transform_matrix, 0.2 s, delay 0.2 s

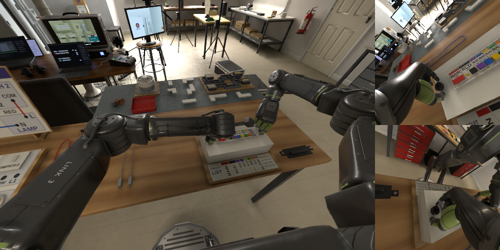R 456 -421 97, 0 3 -100, -83 56 1, 20, tips 16 22 124, 15 71 126, 7 43 74, -10 40 66, -21 39 60. L 444 -163 97, 0 0 -100, -100 -4 0, 19, tips 15 -23 125, 15 -71 126, 7 -43 74, -10 -41 66, -21 -39 60. Camera 104 -16 563, 68 -11 -73, -16 -99 0
right matrix: -0.557 -0.831 0.004 0.456 -0.830 0.557 0.026 -0.421 -0.024 0.011 -1.000 0.097; gripper: 0.020; thumb: 0.016 0.022 0.124; index: 0.015 0.071 0.126; middle: 0.007 0.043 0.074; ring: -0.010 0.040 0.066; little: -0.021 0.039 0.060
left matrix: 0.036 -0.999 0.003 0.444 -0.999 -0.036 -0.002 -0.163 0.002 -0.003 -1.000 0.097; gripper: 0.019; thumb: 0.015 -0.023 0.125; index: 0.015 -0.071 0.126; middle: 0.007 -0.043 0.074; ring: -0.010 -0.041 0.066; little: -0.021 -0.039 0.060

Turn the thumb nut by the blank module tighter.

right matrix: -0.224 -0.975 -0.008 0.455 -0.975 0.224 0.018 -0.422 -0.016 0.011 -1.000 0.097; thumb: 0.015 0.022 0.124; index: 0.015 0.072 0.125; middle: 0.007 0.043 0.075
left matrix: 0.285 -0.959 0.009 0.443 -0.959 -0.285 -0.002 -0.163 0.004 -0.009 -1.000 0.098; gripper: 0.020; little: -0.021 -0.039 0.059
